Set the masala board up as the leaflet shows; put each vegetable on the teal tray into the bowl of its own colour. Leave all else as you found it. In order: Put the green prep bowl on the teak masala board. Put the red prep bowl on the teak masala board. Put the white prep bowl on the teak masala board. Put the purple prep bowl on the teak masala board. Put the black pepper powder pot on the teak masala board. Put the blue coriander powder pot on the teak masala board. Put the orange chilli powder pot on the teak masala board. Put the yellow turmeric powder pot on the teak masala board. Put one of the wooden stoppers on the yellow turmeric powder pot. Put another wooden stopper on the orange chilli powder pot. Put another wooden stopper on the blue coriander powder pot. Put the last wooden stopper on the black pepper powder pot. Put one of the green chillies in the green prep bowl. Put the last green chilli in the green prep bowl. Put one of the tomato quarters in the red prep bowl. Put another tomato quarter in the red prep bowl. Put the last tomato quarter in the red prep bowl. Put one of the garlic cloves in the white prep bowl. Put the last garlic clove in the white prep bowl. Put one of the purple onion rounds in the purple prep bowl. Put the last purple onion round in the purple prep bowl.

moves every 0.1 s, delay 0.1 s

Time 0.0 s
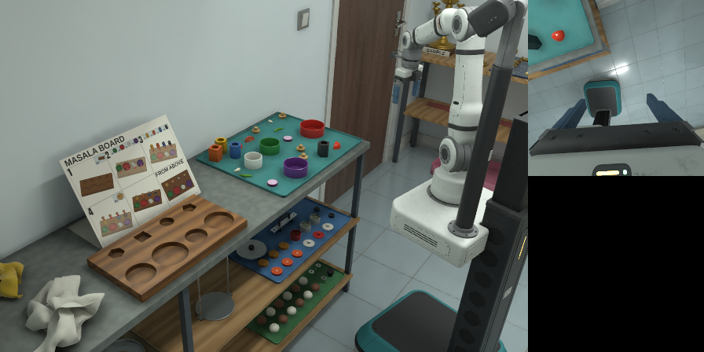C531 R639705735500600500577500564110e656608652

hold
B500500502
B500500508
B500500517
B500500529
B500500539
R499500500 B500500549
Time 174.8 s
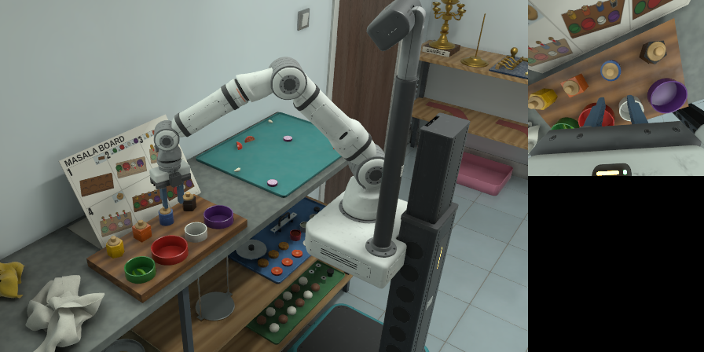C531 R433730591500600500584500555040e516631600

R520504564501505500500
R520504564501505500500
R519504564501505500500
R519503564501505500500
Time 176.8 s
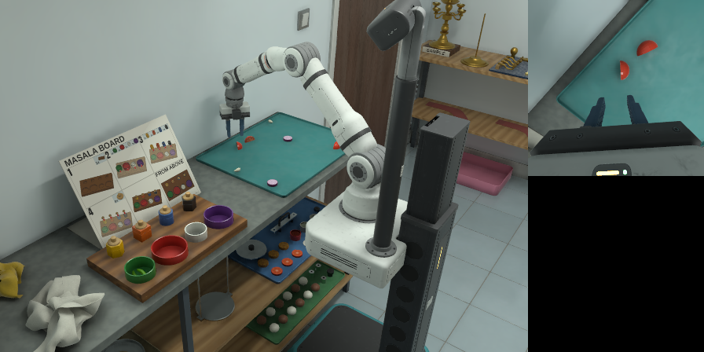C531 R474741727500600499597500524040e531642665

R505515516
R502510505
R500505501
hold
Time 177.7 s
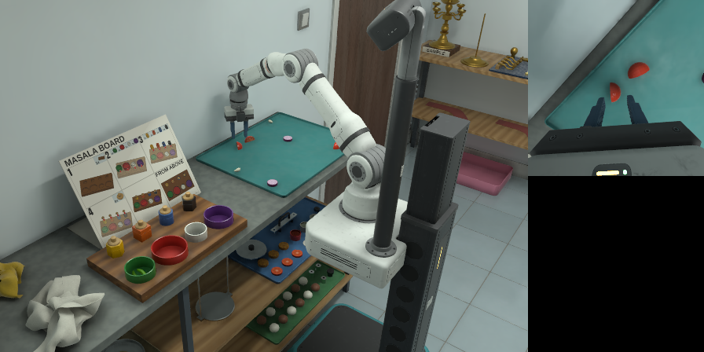C531 R477747735500600500597500523040e530648671

R500517499
R500522500500501500500
R500521500500501500497
R501517500
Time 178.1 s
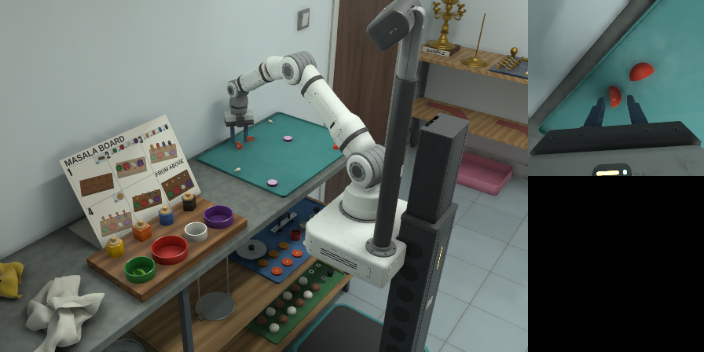C531 R477754735500600500598500521040e529650672

R500511500
R500505500500499501497
hold
R501500500500500500497
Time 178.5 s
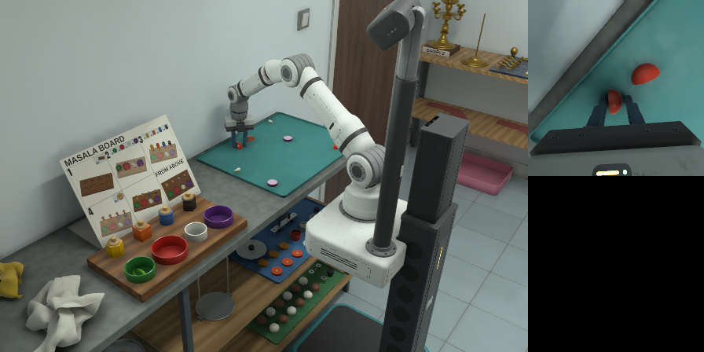C531 R477759735500600500598500522033e528653673

hold
R500499500500500500497
hold
R500499500500500500497
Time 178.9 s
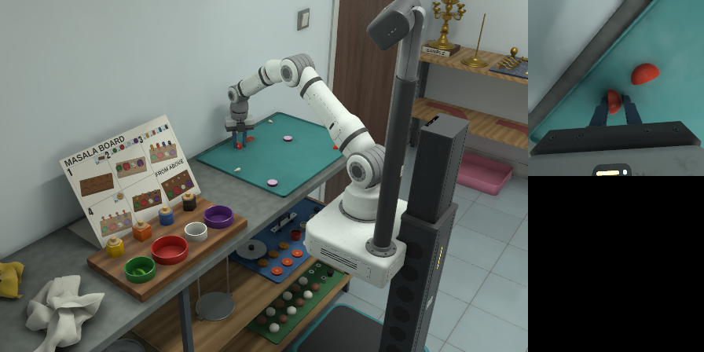C531 R477759735500600500598500522028e528653673

R500500500
R500500500500500500497
hold
R500500500500500500497
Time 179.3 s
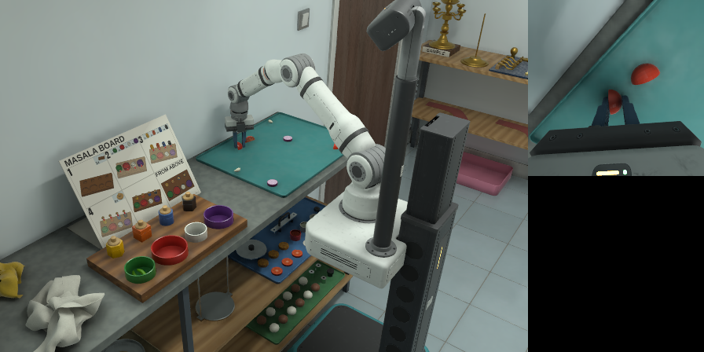C531 R477759735500600500598500522022e528653673

hold
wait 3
R500495500
R500489499
R500480494
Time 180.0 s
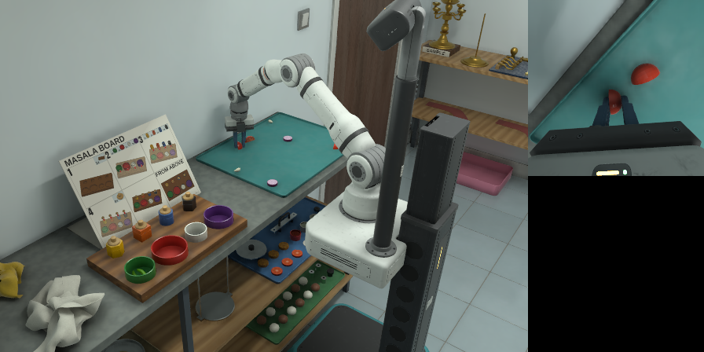C531 R477758735500600499598500522020e528653673

R499474485
R496471467
R493474449500499500500
R491479436
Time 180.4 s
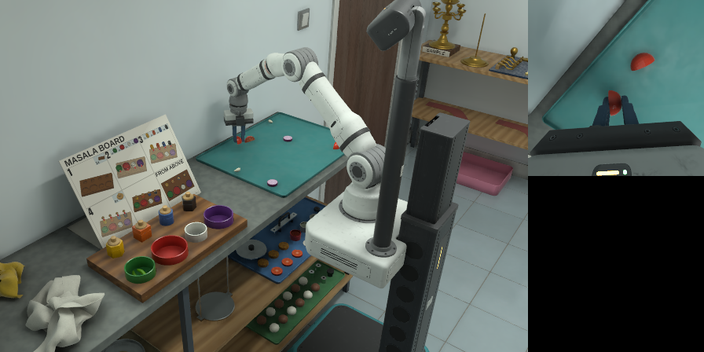C531 R476749729500600500598500522020e530644667

R491485432500499500500
R492490430
R492493429499499500500
R491495429499498500500
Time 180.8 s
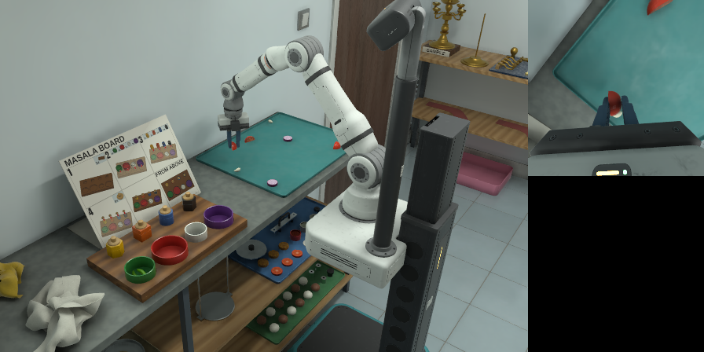C531 R472742701500600500597500523020e532631650

R490496430
R489496430500498499500
R488495430
R486495430499498500500
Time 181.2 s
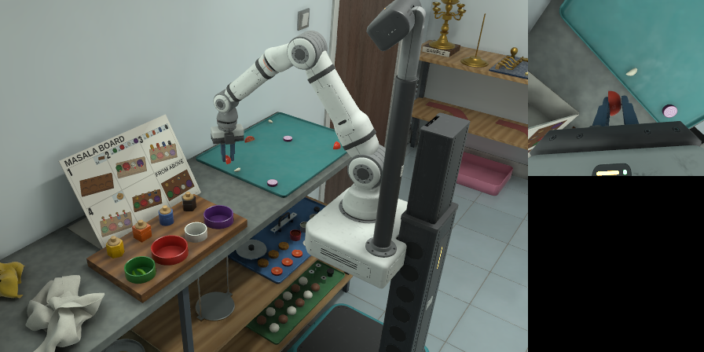C531 R468740671500600501597500526020e533623635

R485495431
R484495431499498500500
R483495431
R482496431499498500500
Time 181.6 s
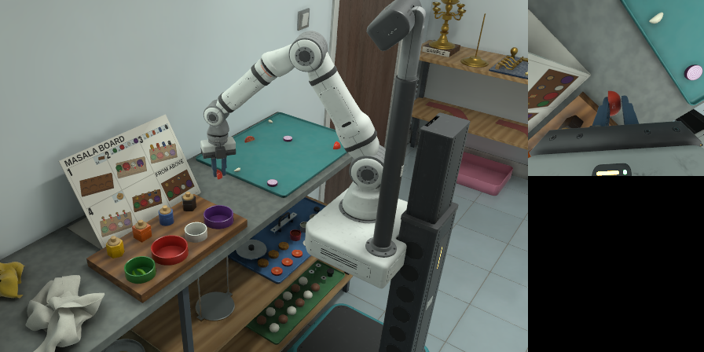C531 R462737641500600500596500528020e532620622

R480496431
R479495432499498500500
R478495432
R477495432
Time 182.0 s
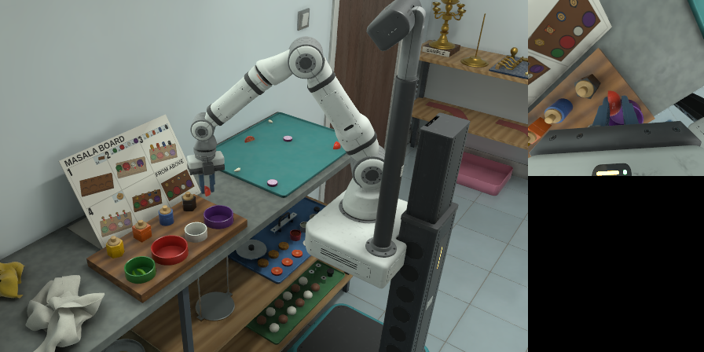C531 R454736612500600500595500530020e529621609

R476496432499499500500
R475497433499498500500
R475499433
R476503433500499501500
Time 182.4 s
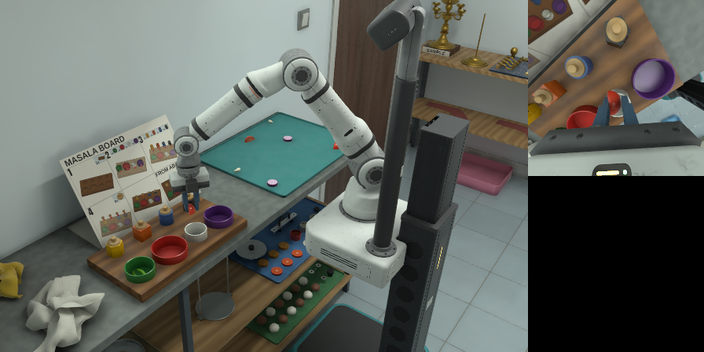C531 R444734584501600500595499532020e522626597

R477509435500499501500
R481519446499499500500
R485528461499499500500
R491532479
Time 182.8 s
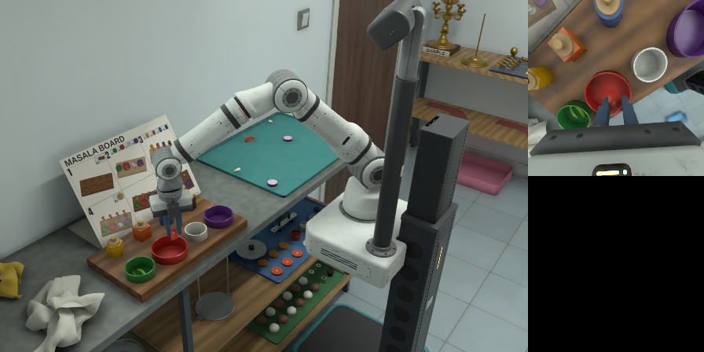C531 R435738557500600500594499534020e514637584

R497531492
R499528500
R500524501
R500514500
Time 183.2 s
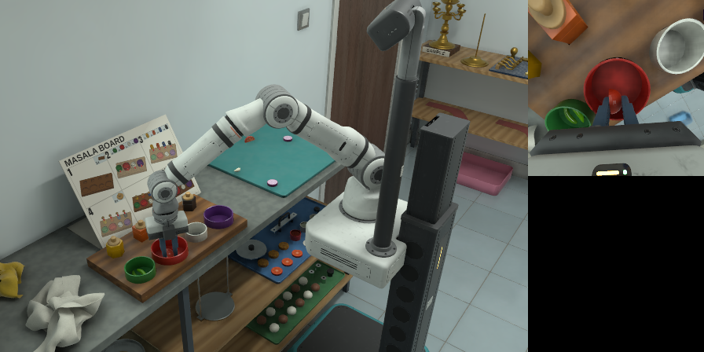C531 R433751552500600500594500534020e508645580

hold
hold
hold
R500500501500500500507
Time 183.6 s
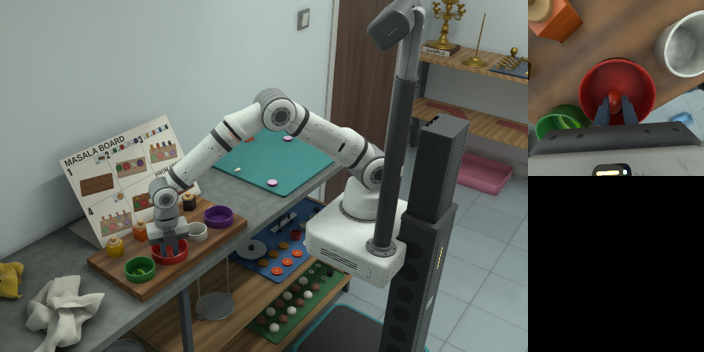C531 R433754552500600500594500534020e507646579

hold
R500499500
hold
hold
hold
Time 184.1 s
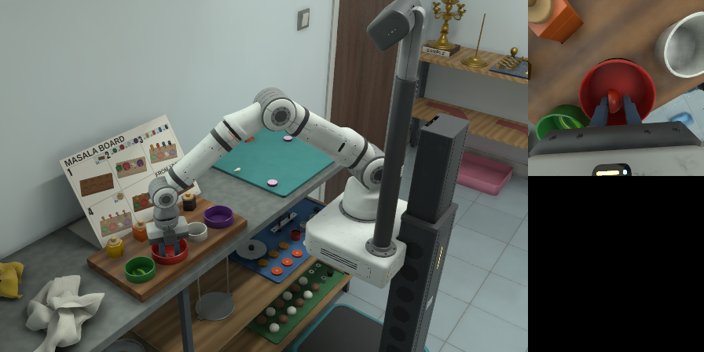C531 R433754552500600500594500534027e507646579

R500493500
R500484500
R500476500
R501473503500500500512
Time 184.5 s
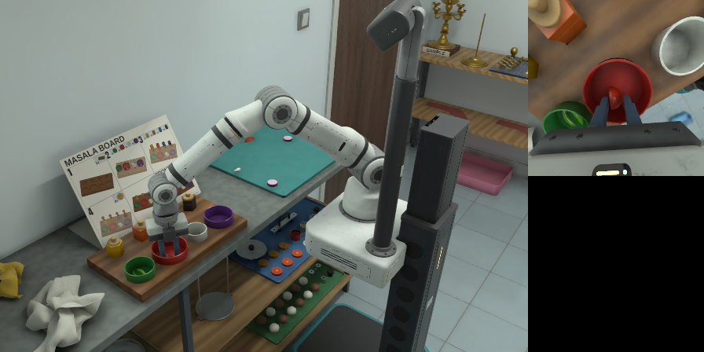C531 R433750552500600500594500534027e508645580

R505472515500498500500
R511475530500495500500
R517482547500491500500
R522490558500488500500
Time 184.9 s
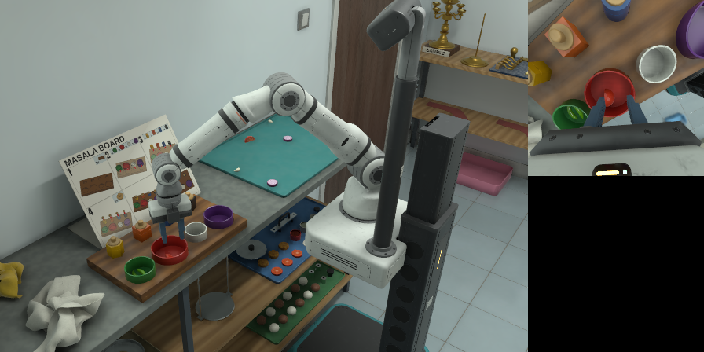C531 R436739560500600500592501539039e513637584

R524495564500486499500
R525497565501485499500
R524499566501484500500
R524500566501482500500
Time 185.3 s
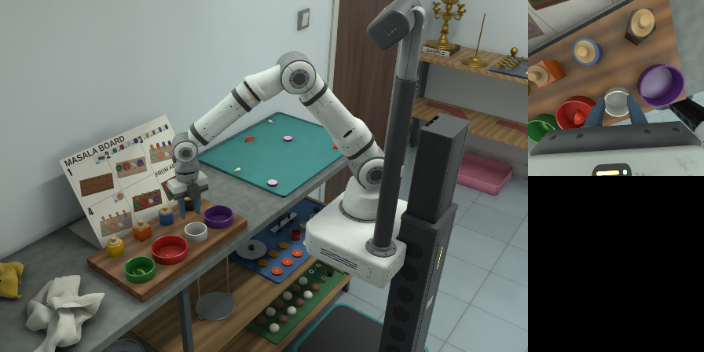C531 R446737587500600500582500557039e522627597

R524501566500481500500
R523501565500481499500
R522501566501480500500
R522501566501479500500
